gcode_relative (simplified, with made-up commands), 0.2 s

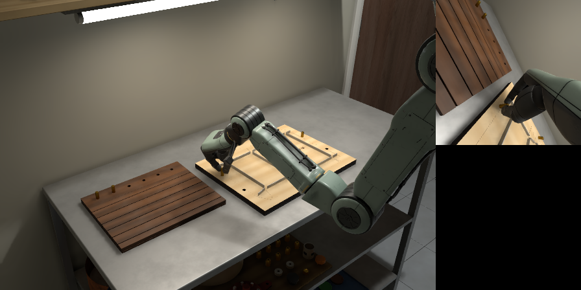R 640 110 46, 12 -32 -94, 94 34 0, 0, tips 20 46 148, 22 69 150, 8 54 76, -14 52 67. Camera -299 771 798, 71 -49 -50, -57 -82 -1

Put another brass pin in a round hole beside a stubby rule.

G91 G1 X-0.7 Y-0.2 Z-3.8
